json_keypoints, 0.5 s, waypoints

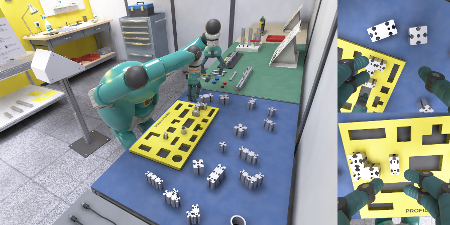R 435 120 131, 0 0 -100, 25 -97 -1, 27, tips 0 -23 146, 12 22 147, -12 21 146. L 422 286 210, -1 0 -100, 84 54 -1, 67, tips 0 43 145, 12 -41 147, -12 -41 147. Base. Camera 1031 -585 655, -64 55 -55, 70 71 -11
{"right": {"points": [435.5, 119.8, 251.5, 429.1, 143.1, 131.6, 441.0, 97.6, 131.3], "thumb": [0.0, -22.6, 145.5], "index": [11.5, 21.8, 146.7], "middle": [-11.5, 21.2, 146.4]}, "left": {"points": [422.2, 286.0, 330.1, 458.1, 309.1, 209.8, 385.1, 262.3, 210.3], "thumb": [0.0, 42.6, 145.5], "index": [11.5, -41.4, 146.5], "middle": [-11.5, -41.2, 146.5]}, "base": [0.0, 0.0, 0.000]}

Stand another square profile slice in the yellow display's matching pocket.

{"right": {"points": [435.5, 119.9, 251.4, 429.1, 143.3, 131.6, 441.0, 97.9, 131.2], "thumb": [0.0, -22.8, 145.5], "index": [11.5, 21.9, 146.7], "middle": [-11.5, 21.0, 146.5]}, "left": {"points": [422.1, 286.0, 330.3, 458.1, 309.1, 210.0, 384.8, 262.1, 210.6], "thumb": [0.0, 43.3, 145.4], "index": [11.5, -41.7, 146.5], "middle": [-11.5, -41.8, 146.5]}, "base": [-0.1, -4.4, 0.016]}
